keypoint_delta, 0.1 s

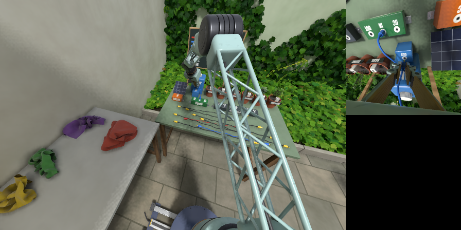R 240 642 1023, 36 82 45, -81 3 58, 15. Base. Camera 782, 0 73 69, 100 0 0

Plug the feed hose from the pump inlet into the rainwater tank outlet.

R501504501487500509512499491 B500500500
